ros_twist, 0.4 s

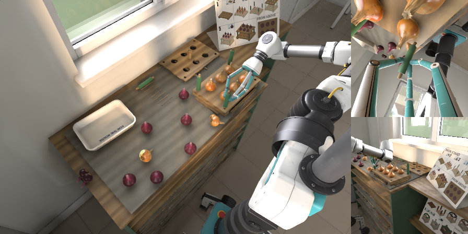R 308 -378 128, 15 80 -58, -98 20 2, 13, tips 0 -25 201, 6 3 201, -6 4 200. Base. Camera 136 308 969, 32 -46 -83, -83 -56 -1

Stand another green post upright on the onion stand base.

twist: {linear: {x: 0.000, y: 0.000, z: -0.024}, angular: {x: 0.00, y: 0.00, z: 0.00}}
gripper: {position: 0.000}
thumb: {thumb_x: 0.000, thumb_y: 0.000, thumb_z: 0.000}
index: {index_x: 0.000, index_y: 0.000, index_z: 0.000}
middle: {middle_x: 0.000, middle_y: 0.000, middle_z: 0.000}
cmd_vel: {linear: {x: 0.000, y: 0.000}, angular: {z: 0.000}}
